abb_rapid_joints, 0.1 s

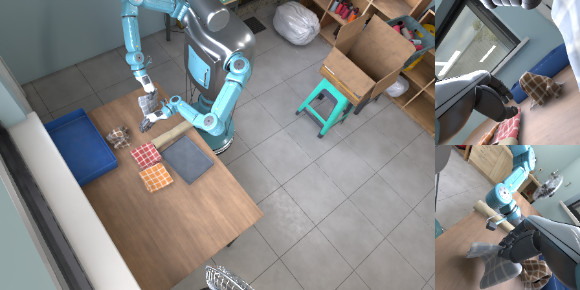R joints 131 14 -142 106 -11 16 112, 447 -17 146, 0 0 -100, 7 100 0, 0, tips 15 35 125, 23 49 125, 5 51 125. L joints 74 29 -108 108 -21 -89 110, 566 111 82, 67 5 -74, -74 -6 -67, 18, tips 15 -30 124, 21 -63 125, 4 -63 125. Torso joints 255. Base. Camera 932 908 1505, -39 -31 -87, -78 61 13
T_ROB_R: MoveAbsJ [131.2,14.4,-142.0,105.7,-10.8,15.9,112.2], vmax, fine, tool0;
T_ROB_R: g_MoveTo 0.2;
T_ROB_R: Set_thumb [15.3,34.9,125.2];
T_ROB_R: Set_index [23.4,49.2,125.4];
T_ROB_R: Set_middle [5.2,51.0,125.2];
T_ROB_L: MoveAbsJ [74.1,29.5,-107.8,108.3,-21.4,-89.0,109.9], vmax, fine, tool0;
T_ROB_L: g_MoveTo 17.9;
T_ROB_L: Set_thumb [15.2,-30.3,124.1];
T_ROB_L: Set_index [20.7,-63.1,125.2];
T_ROB_L: Set_middle [4.1,-63.2,125.1];
Set_torso [255.4];
Set_base [0.0,0.0,0.0];

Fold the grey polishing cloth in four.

T_ROB_R: MoveAbsJ [133.1,14.1,-142.3,111.1,-10.4,12.6,112.6], vmax, fine, tool0;
T_ROB_R: g_MoveTo 0.0;
T_ROB_R: Set_thumb [17.3,61.0,115.1];
T_ROB_R: Set_index [19.3,35.5,119.5];
T_ROB_R: Set_middle [5.1,44.1,121.4];
T_ROB_L: g_MoveTo 18.0;
T_ROB_L: Set_thumb [15.1,-30.4,124.1];
T_ROB_L: Set_index [20.8,-63.0,125.2];
T_ROB_L: Set_middle [4.1,-63.0,125.0];
